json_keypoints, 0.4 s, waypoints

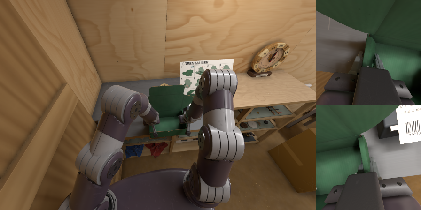R 443 -271 922, 43 -3 -90, -8 -100 0, 13. L 466 -57 933, 44 -2 -90, -7 -100 -1, 33. Base. Camera 19 -16 1610, 65 -13 -75, -19 -98 0
{"right": {"points": [391.1, -266.9, 1030.1, 443.9, -254.3, 921.8, 441.3, -287.3, 921.7]}, "left": {"points": [414.1, -53.6, 1040.6, 464.3, -83.2, 932.4, 468.2, -30.0, 932.9]}, "base": [0.0, 0.0, 0.000]}

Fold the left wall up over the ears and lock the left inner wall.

{"right": {"points": [390.6, -266.9, 1028.9, 443.8, -257.9, 921.0, 442.0, -282.7, 920.9]}, "left": {"points": [415.3, -42.0, 1042.1, 466.0, -63.9, 933.9, 468.6, -26.8, 934.1]}, "base": [-0.1, -0.1, 0.000]}
